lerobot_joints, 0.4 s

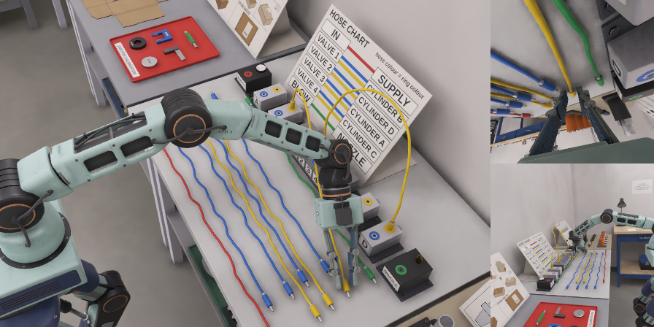R joints 4 71 -15 54 -34 67 -66, 619 -319 24, -21 -68 -70, 95 -30 1, 24. Torso joints 377. Base. Camera 149 -757 1121, 29 58 -76, 90 -44 0
{"j1.pos": 4.5, "j2.pos": 70.7, "j3.pos": -15.1, "j4.pos": 53.6, "j5.pos": -34.0, "j6.pos": 66.6, "j7.pos": -66.2, "grip.pos": 18, "t1.pos": 376.8, "forward.pos": 0.0, "left.pos": 0.0, "turn_left.pos": 0.0}

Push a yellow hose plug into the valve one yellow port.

{"j1.pos": 4.6, "j2.pos": 71.1, "j3.pos": -15.0, "j4.pos": 53.0, "j5.pos": -33.8, "j6.pos": 67.1, "j7.pos": -66.7, "grip.pos": 1, "t1.pos": 376.5, "forward.pos": 0.0, "left.pos": 0.0, "turn_left.pos": 0.0}
